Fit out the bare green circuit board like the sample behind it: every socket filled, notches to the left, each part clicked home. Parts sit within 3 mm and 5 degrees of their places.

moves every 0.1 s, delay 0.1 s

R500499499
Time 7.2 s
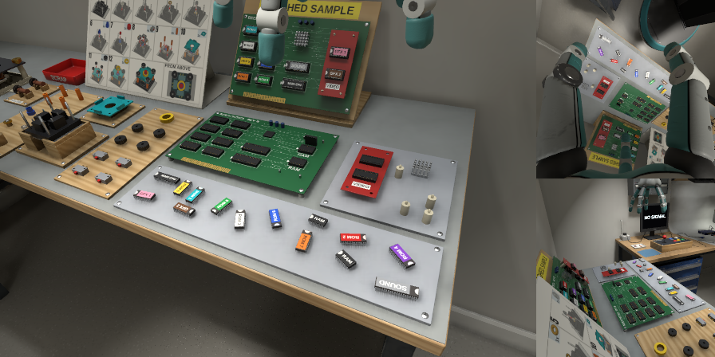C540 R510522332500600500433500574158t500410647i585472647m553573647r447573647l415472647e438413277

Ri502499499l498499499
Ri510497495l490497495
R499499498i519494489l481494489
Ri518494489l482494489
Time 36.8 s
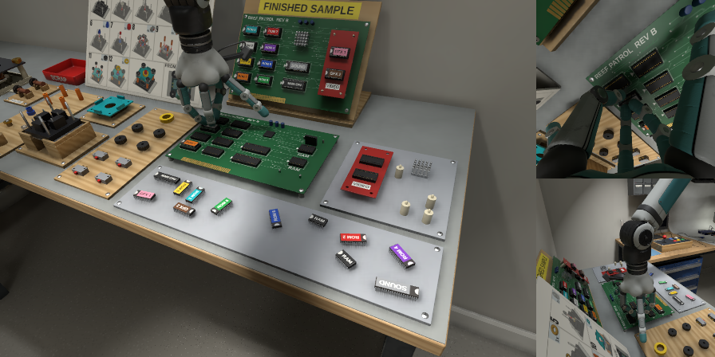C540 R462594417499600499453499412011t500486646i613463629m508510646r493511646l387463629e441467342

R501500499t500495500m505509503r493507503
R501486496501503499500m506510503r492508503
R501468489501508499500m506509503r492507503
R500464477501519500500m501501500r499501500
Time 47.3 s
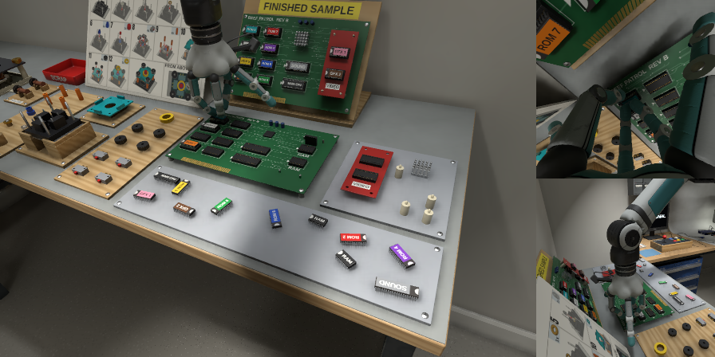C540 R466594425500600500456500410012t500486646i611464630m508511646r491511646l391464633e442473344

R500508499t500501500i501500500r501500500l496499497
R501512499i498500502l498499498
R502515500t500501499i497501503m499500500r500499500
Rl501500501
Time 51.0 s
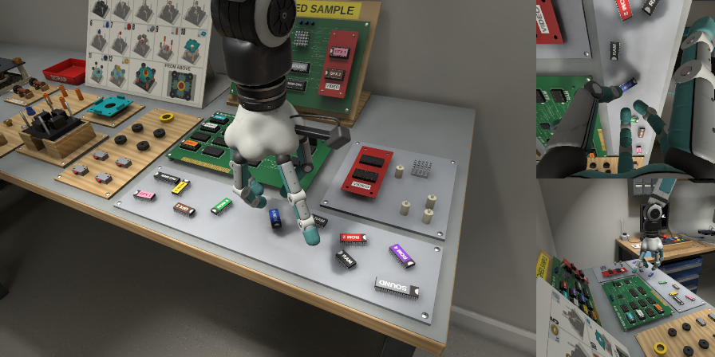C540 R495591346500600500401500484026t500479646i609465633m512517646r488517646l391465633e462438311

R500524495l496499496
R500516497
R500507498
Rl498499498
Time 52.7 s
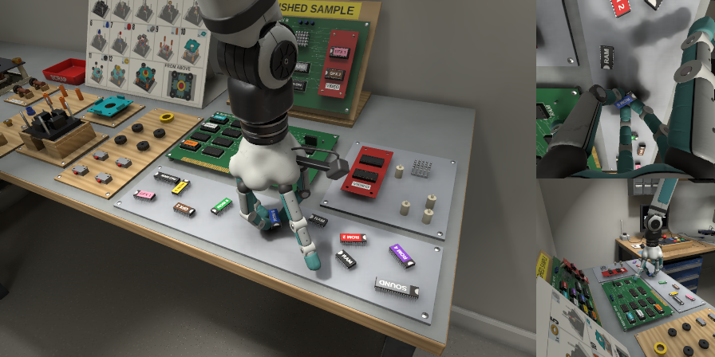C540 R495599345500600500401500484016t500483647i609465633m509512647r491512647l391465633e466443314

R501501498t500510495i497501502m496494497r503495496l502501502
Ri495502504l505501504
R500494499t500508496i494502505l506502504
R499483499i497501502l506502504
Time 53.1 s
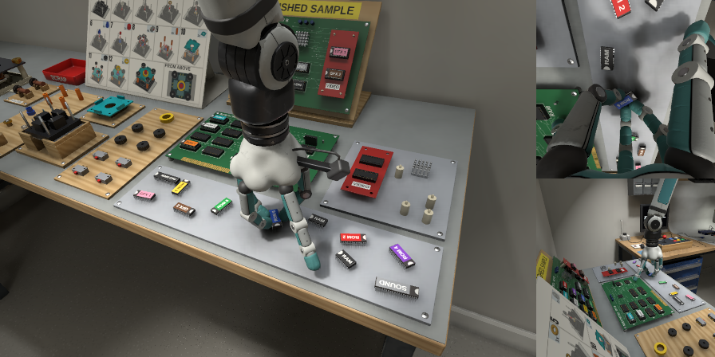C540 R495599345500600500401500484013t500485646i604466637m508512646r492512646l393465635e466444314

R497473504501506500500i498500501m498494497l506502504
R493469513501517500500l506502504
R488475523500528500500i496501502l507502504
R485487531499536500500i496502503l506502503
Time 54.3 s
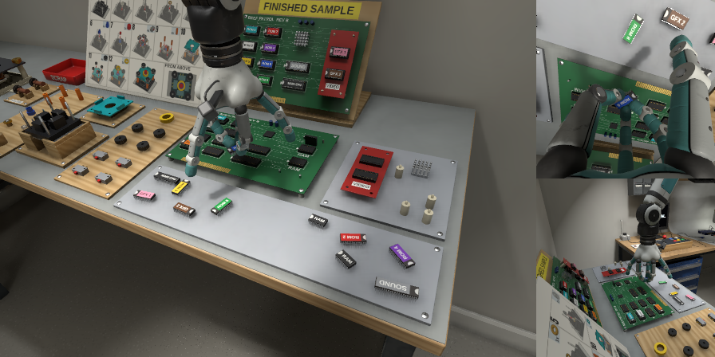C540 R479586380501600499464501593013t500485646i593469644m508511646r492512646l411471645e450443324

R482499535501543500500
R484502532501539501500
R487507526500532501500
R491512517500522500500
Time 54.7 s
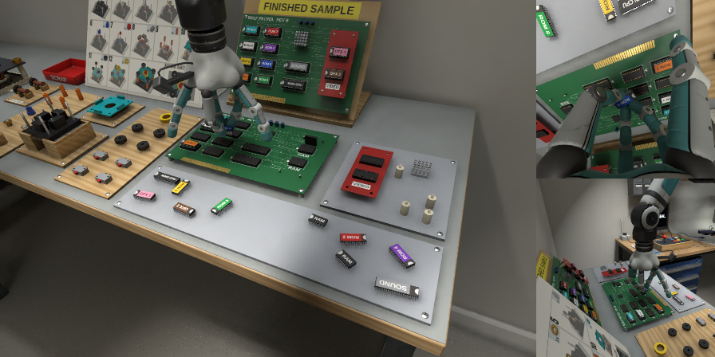C540 R472587396500600500526500597013t500485646i593469644m508511646r492512646l411471645e446449331

R496516507501511500500
R499513500
R501506499
Ri499501500r501494497
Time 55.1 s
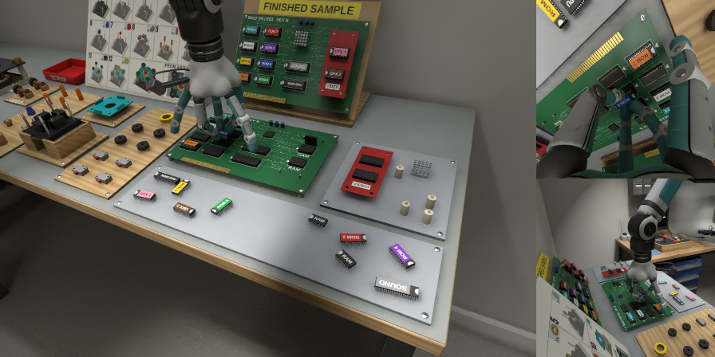C540 R469593401500600500545500589013t500485646i593469644m508511645r492512646l411471645e445456336

hold
hold
Ri497501501
hold
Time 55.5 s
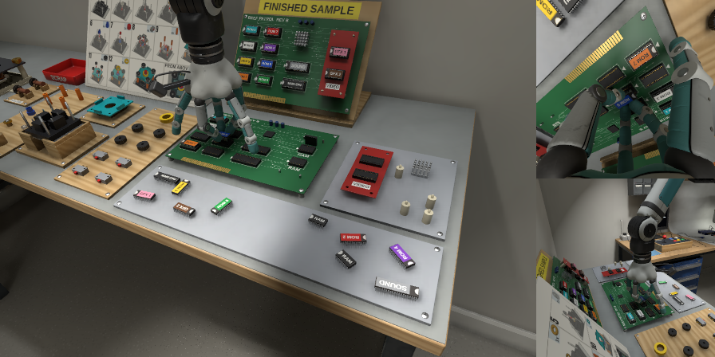C540 R470593401500600500545500589013t500485646i589471645m508511645r491511646l411471645e445456336

hold
R500500498
R500502498500501500500
R500503498
R500502499
R500501499
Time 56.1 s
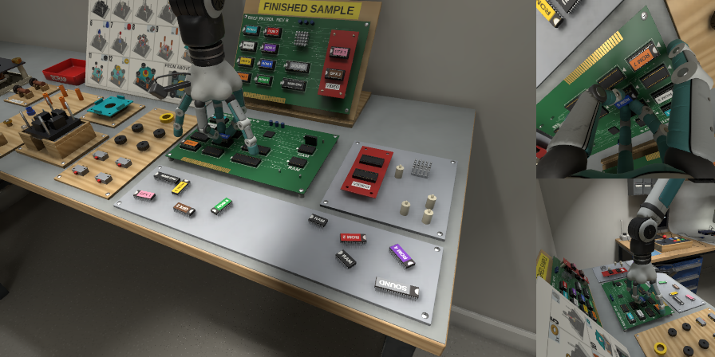C540 R470595401500600500546500589013t500485646i589471645m508511645r491511646l411471645e446456336

R500501499
hold
Rm499493497r501495498
R500499498
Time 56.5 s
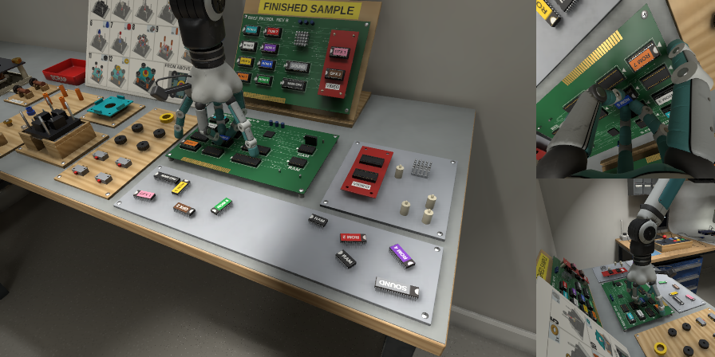C540 R470595401500600500546500589013t500485646i589471645m508511645r491511646l411471645e446457336

hold
hold
Rt500506497m499495497r500496498
Rt500502499m500498499r500499499
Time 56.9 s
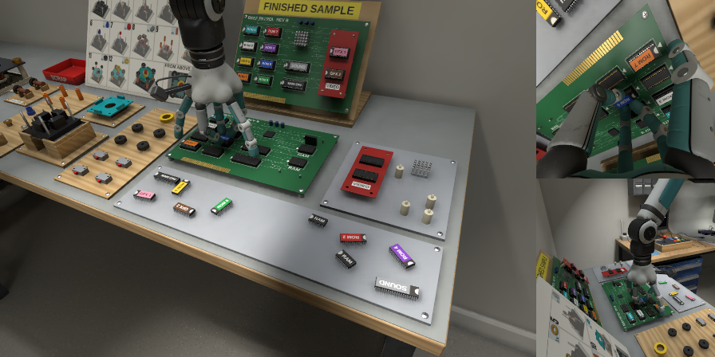C540 R470595401500600500546500589013t500485646i589471645m508511646r491512646l411471645e446457336

Rt500499500m500501500r500501500
R500500499
Rm501501500r499501500
Rt500499499
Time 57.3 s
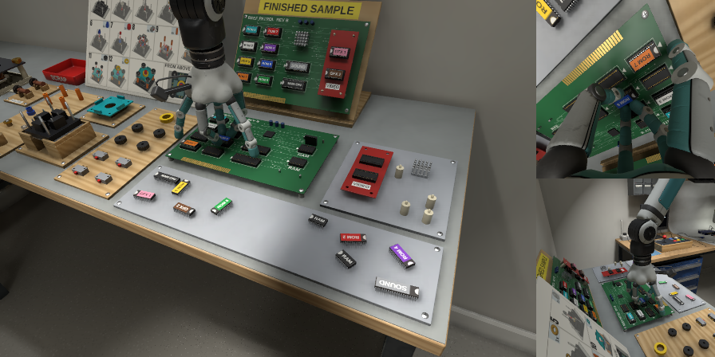C540 R470596401500600500546500589015t500483647i589471645m508512646r491512646l411471645e446457336

Rm502502500r498502500
hold
Rr498502501
R500496499i506498497m502502501l494498497
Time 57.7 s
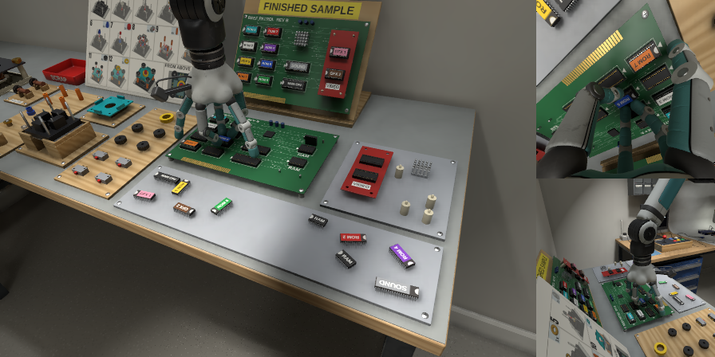C540 R470596401500600500546500589019t500482646i589471645m510514645r489514646l411471645e446457336

R500494498t500499501i513496493l486495492
R500492498i513496492l484495491
R500492499i513496491r500501501l485495490
R500494499i511496492l490497492
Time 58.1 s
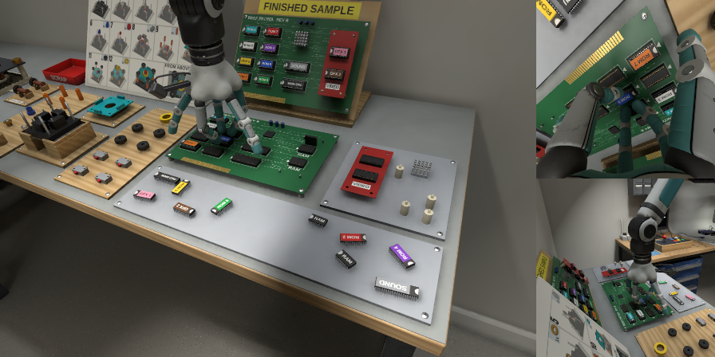C540 R470594401500600500546500589021t500481647i601467638m511515646r489514646l396466637e446456336

Ri510497493r500501500l494498495
Ri506498495l496499496
hold
Ri502499498l496499496
hold
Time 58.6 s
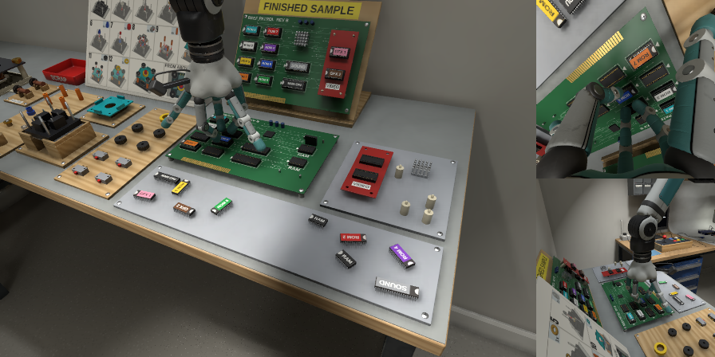C540 R470593401500600500546500589022t500481647i611464631m511515646r489515646l390465632e445455335

hold
R498499496t500504500i501500499m498498500r502497500l497499497
R497499494t500505500m498497500r503496500
R497499493m497497500
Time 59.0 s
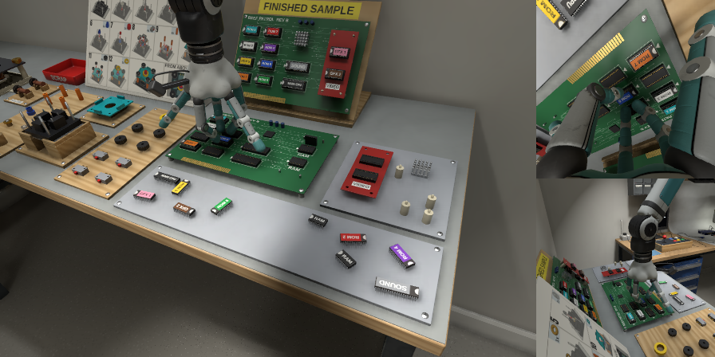C540 R469593400500600500546500589017t500484647i613464629m510514646r490514647l390464632e445455335

R497499493t500502499i498500501m499498499r501498499l499499498
R498499495t500501500i500499500m500499500r501499500l497499497
R499501497t500502499i500499500m500499499r501499499l497499497
R500503498i498501502l498499498
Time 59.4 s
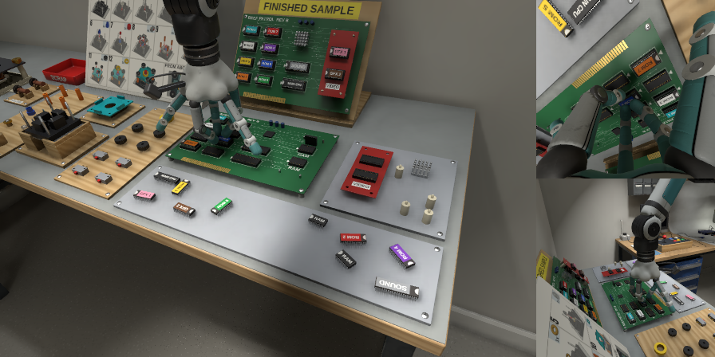C540 R468593398500600500546500589012t500486646i613463629m509512646r492512646l390464632e445454335

R500504498t500500501i500501500m500500501r500500501l497499497
R499505497t500501500m500500501r500499500
R499508496i498501501m500501500l499500499
R498512495t500499500i501499499m500501501r499502501l496499496
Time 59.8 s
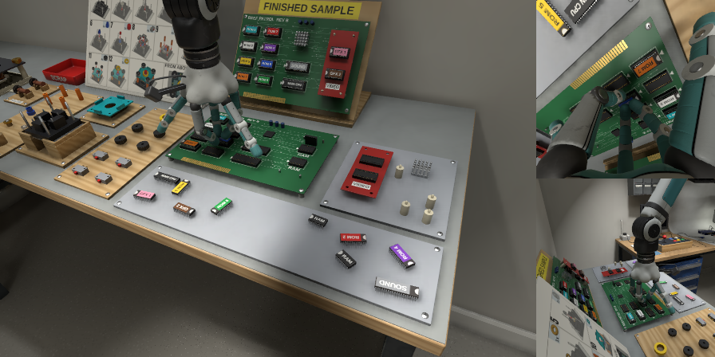C540 R468594398500600501546499589009t500488646i611464630m508510645r492509645l391464632e445454335

R498515493r499502502l496499496
Ri502499498m499503503r500503502l496499496
Rl497499498
Rm500505504r500504503
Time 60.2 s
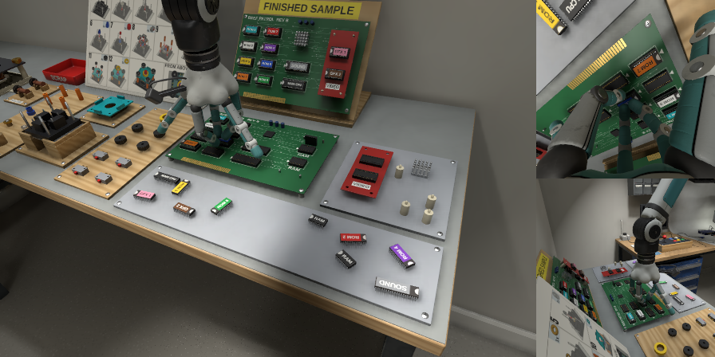C540 R468595399501600502546498589009t500486647i612463629m508508644r492508644l390464632e445455335

Rm499504503l497499497
Rm500505504r501505504
Rm500506504r501506504
hold
Rm500507505r500508505
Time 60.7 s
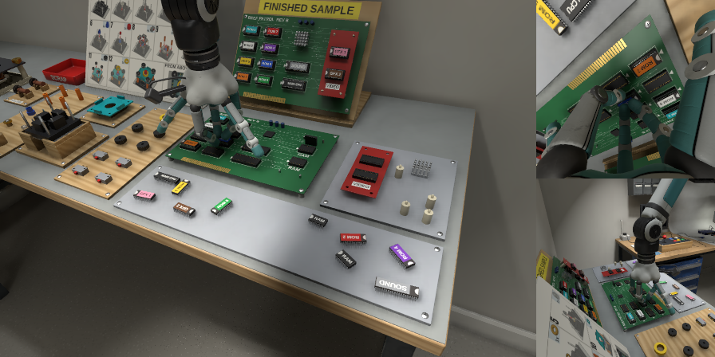C540 R468595399501600502546498589009t500486647i613463629m508509645r492509645l387464629e445454335

R497513492t500498500m502509505r498510505
R498505492t500495500m504513505r496514505
R499494492m505514504r496514504
R504478489498502501500m506512503r495512503
R511465484500504500500m504504500r496504500
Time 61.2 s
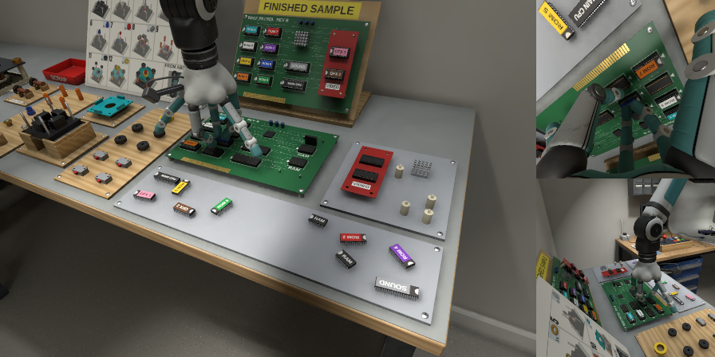C540 R468592397500600500546500589026t500482647i613463629m510520649r490520649l387463629e445451333

R521471470500506500500m500496498r499496498
R530486458500508500500m499494497r501493497
R535496454500510500500m499495498
R535499454499510500500m499497499
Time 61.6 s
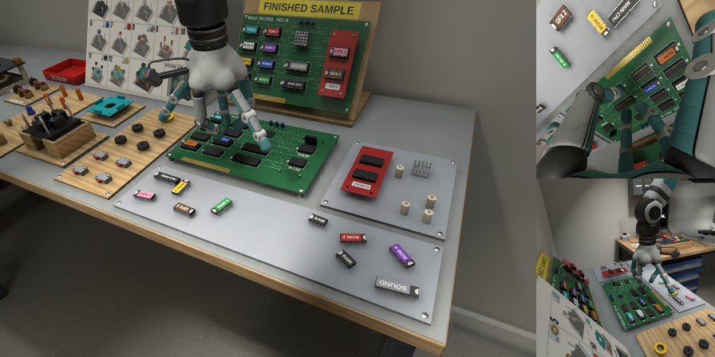C540 R476583385500600500554500584026t500481647i613463629m512519648r488519648l387463629e448442325

R534500454499510500500
R534499454500510500500
R534499453500510500500
R535499453499510499500
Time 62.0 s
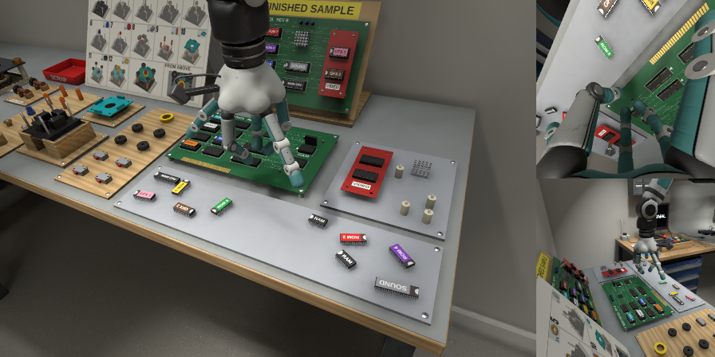C540 R492583362499600500567500574023t500481647i613463629m511516647r489516646l387463629e458437313

R535500453499510499500
R535499454500510500500
R534499454500509500500
R533500456500509499500
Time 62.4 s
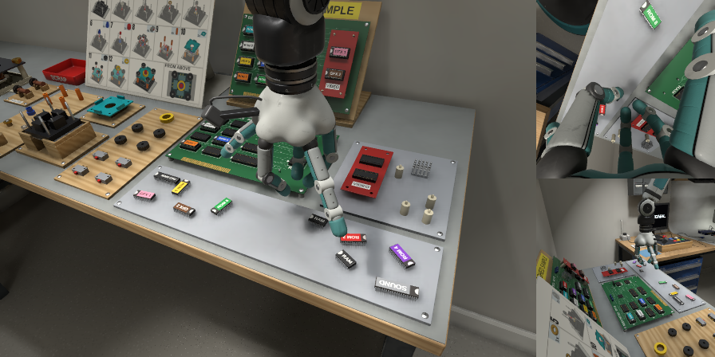C540 R507583342499600500578500563023t500481647i613463629m511516647r489516646l387463629e466435303

R528501460499508499500
R524501467499506500500
R517502476
R511503484
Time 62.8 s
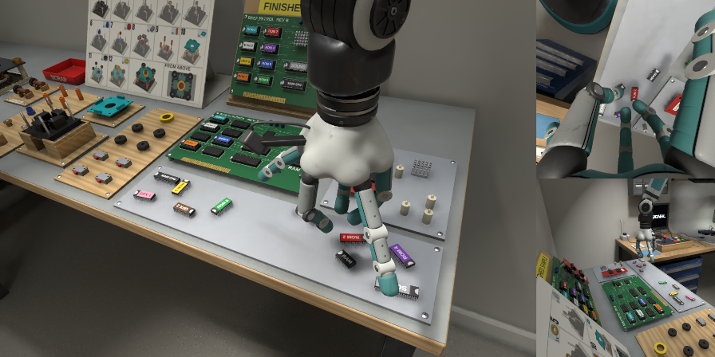C540 R517583327500600500584500555022t500481647i613463629m511516647r489516646l387463629e471435297

R506502491
hold
hold
hold
